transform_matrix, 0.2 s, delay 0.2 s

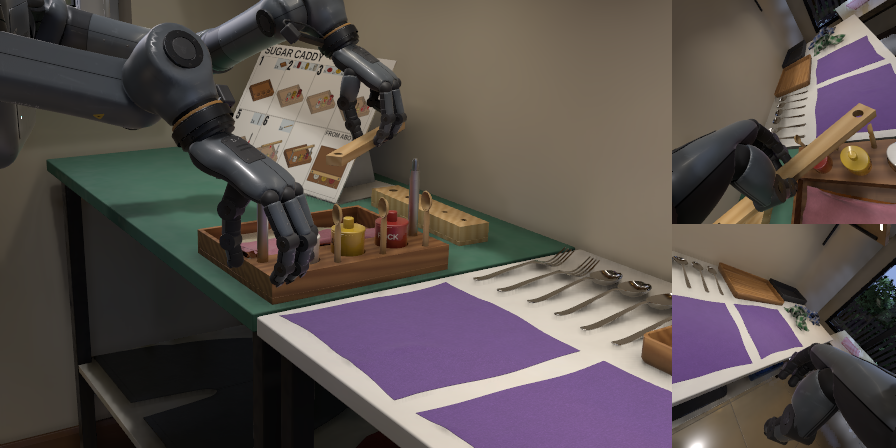R 412 -489 956, 0 -1 -100, 76 -65 0, 55, tips 16 11 124, 27 82 125, 6 83 125, -16 83 121. L 633 -47 998, 0 2 -100, -81 59 1, 18, tips 18 -30 123, 25 -65 124, 6 -65 124, -14 -43 56. Base. Camera 294 -1378 1264, 20 94 -29, 98 -21 2
right matrix: 0.650 0.760 0.002 0.412 0.760 -0.650 -0.005 -0.489 -0.003 0.005 -1.000 0.956; gripper: 0.055; thumb: 0.016 0.011 0.124; index: 0.027 0.082 0.125; middle: 0.006 0.083 0.125; ring: -0.016 0.083 0.121
left matrix: -0.588 -0.809 -0.003 0.633 -0.809 0.588 0.017 -0.047 -0.012 0.012 -1.000 0.998; gripper: 0.018; thumb: 0.018 -0.030 0.123; index: 0.025 -0.065 0.124; middle: 0.006 -0.065 0.124; ring: -0.014 -0.043 0.056
base: 0.000 0.000 0.000

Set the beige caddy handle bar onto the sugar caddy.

right gripper: 0.056; index: 0.026 0.083 0.125; ring: -0.015 0.083 0.121
left matrix: -0.749 -0.662 -0.002 0.613 -0.662 0.749 0.017 -0.072 -0.010 0.014 -1.000 0.998; gripper: 0.004; thumb: 0.021 -0.054 0.114; index: 0.024 -0.053 0.120; middle: 0.006 -0.054 0.120; ring: -0.013 -0.043 0.056
